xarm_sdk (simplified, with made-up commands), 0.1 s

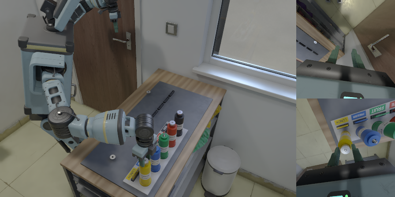R 376 -684 181, 0 0 -100, 73 68 0, 36. L 404 267 358, 8 -1 -100, 17 99 0, 39. Base. Camera 242 -1277 1025, 18 75 -64, 97 -24 0
right.set_servo_cartesian([375.9, -683.8, 181.2, 179.9, 0.1, 133.1])
right.set_gripper_position(281)
left.set_servo_cartesian([403.7, 267.3, 358.3, 179.9, 4.9, 170.2])
left.set_gripper_position(301)
base.move(0.0, 0.0, 0.0)

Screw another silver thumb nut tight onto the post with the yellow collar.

right.set_servo_cartesian([376.1, -683.8, 181.3, 179.9, 0.1, 140.6])
right.set_gripper_position(134)
